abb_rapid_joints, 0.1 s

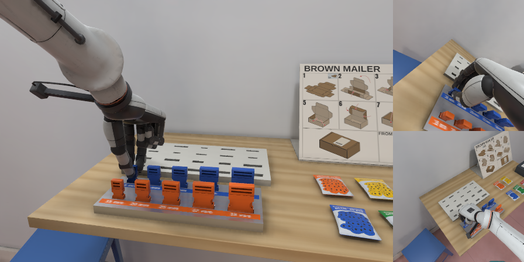R joints 21 -4 129 28 19 -47, 564 -131 57, 8 -1 -100, 99 -12 8, 4, tips 22 53 176, 34 78 177, 10 78 178, -14 61 79, -31 60 72. Torso joints 346. Base. Camera 3 -318 318, 95 7 -30, 7 -100 -1
MoveAbsJ [20.8,-3.6,128.9,28.3,19.2,-47.5], vmax, fine, tool0;
g_MoveTo 4.0;
Set_thumb [21.9,52.8,175.9];
Set_index [34.2,78.3,177.4];
Set_middle [10.4,77.9,177.8];
Set_ring [-14.3,60.7,79.5];
Set_little [-31.4,59.7,72.1];
Set_torso [345.9];
Set_base [0.0,0.0,0.0];

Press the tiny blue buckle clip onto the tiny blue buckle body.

MoveAbsJ [20.8,-2.9,129.6,30.0,18.3,-48.9], vmax, fine, tool0;
g_MoveTo 0.0;
Set_thumb [24.5,82.8,164.1];
Set_index [30.9,64.9,171.8];
Set_middle [8.2,62.9,171.0];
Set_ring [-14.4,60.9,79.2];
Set_little [-30.9,59.7,72.0];
Set_torso [344.8];
